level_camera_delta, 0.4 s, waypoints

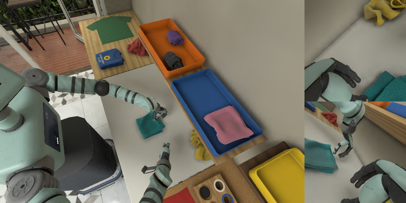R 68 793 156, 1 96 27, 37 -26 89, 33, tips 12 16 104, 18 62 105, 3 62 105. L 64 866 386, -11 98 -16, -88 -17 -44, 26, tips 12 -20 104, 18 -59 106, 3 -59 105. Base. Camera 1696, 1 86 51, 100 -1 0

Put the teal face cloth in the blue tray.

R500500500500500500499t500500500i500500500m500500500 L508482504504500492502t500501500i500501500m500500500 B500500500
